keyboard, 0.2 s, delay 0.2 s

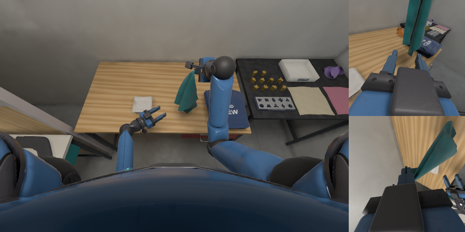R 112 477 486, -21 71 67, 0 68 -73, 3. L -79 708 392, 77 18 61, 62 0 -78, 51. Base. Head 0 63. Camera 1742, 0 89 46, 100 0 0

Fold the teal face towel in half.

R> x3
